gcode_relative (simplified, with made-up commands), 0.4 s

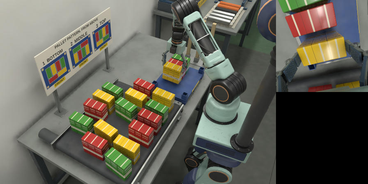R 362 -391 93, 1 0 -100, -99 12 -1, 114. Base. Camera 56 843 1065, 29 -66 -69, -91 -41 0

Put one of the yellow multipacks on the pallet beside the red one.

G91 G1 X-2.7 Y-13.0 Z-15.4 A0.0 B0.0 C0.0 S99.7
